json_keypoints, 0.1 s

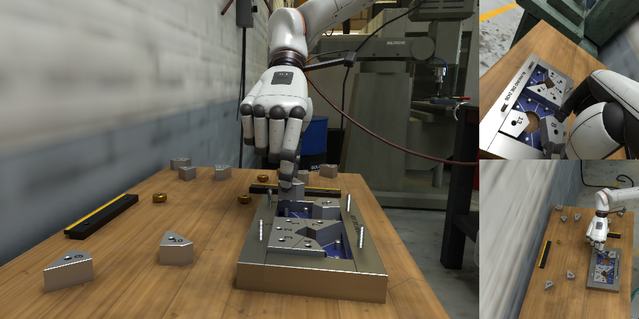R 537 -4 87, 0 2 -100, 11 99 2, 22, tips 22 36 176, 22 96 178, 9 64 89, -14 61 79, -31 59 72. Base. Camera 520 618 243, 16 -97 -20, -99 -16 1
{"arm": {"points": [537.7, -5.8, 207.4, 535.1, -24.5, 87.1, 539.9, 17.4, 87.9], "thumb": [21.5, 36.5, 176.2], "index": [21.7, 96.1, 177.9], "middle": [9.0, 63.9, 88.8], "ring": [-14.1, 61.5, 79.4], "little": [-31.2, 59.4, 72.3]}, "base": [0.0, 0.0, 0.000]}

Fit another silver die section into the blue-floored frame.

{"arm": {"points": [538.4, -7.5, 202.6, 535.7, -17.6, 82.3, 538.8, 9.4, 83.0], "thumb": [23.5, 59.0, 169.8], "index": [24.8, 73.3, 171.7], "middle": [9.1, 63.9, 88.7], "ring": [-14.3, 61.9, 79.1], "little": [-30.7, 59.4, 72.4]}}
